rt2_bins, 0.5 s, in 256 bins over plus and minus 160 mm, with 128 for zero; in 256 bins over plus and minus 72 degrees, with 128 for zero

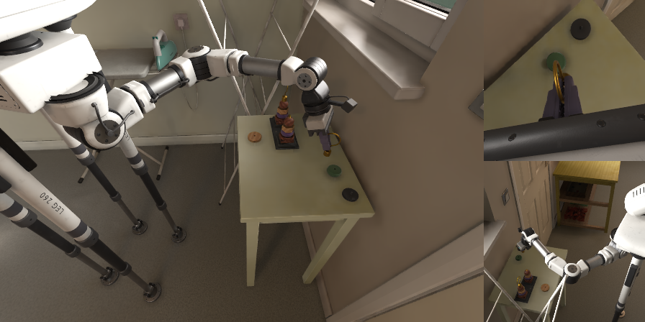R 828 205 127, 41 -9 -91, -21 -98 0, 3. Base. Camera 707 -333 580, -18 66 -73, 97 25 -2

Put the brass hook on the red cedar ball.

0 68 187 155 128 128 124 255 128 128 128
